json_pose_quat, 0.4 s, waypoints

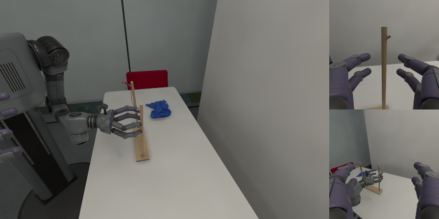R 498 -87 484, 29 95 -7, 96 -29 -1, 151, tips 22 -87 176, 22 87 176, -22 87 176, -22 -87 176. L 541 282 263, 78 63 -5, 63 -78 -5, 70, tips 22 44 174, 22 -45 174, -22 -45 174, -22 45 174. Camera 929 -126 699, -44 71 -56, 84 53 2
{"right": {"position": [0.498, -0.087, 0.484], "rotation": [0.408, -0.590, -0.432, -0.546], "gripper": 0.151, "thumb": [0.022, -0.087, 0.176], "index": [0.022, 0.087, 0.176], "middle": [-0.022, 0.087, 0.176], "ring": [-0.022, -0.087, 0.176]}, "left": {"position": [0.541, 0.282, 0.263], "rotation": [0.246, -0.689, -0.225, -0.643], "gripper": 0.070, "thumb": [0.022, 0.044, 0.174], "index": [0.022, -0.045, 0.174], "middle": [-0.022, -0.045, 0.174], "ring": [-0.022, 0.045, 0.174]}}

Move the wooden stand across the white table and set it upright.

{"right": {"position": [0.497, -0.086, 0.484]}, "left": {"position": [0.491, 0.241, 0.275], "rotation": [0.249, -0.690, -0.223, -0.642], "gripper": 0.069, "index": [0.022, -0.044, 0.174], "ring": [-0.022, 0.044, 0.174]}}
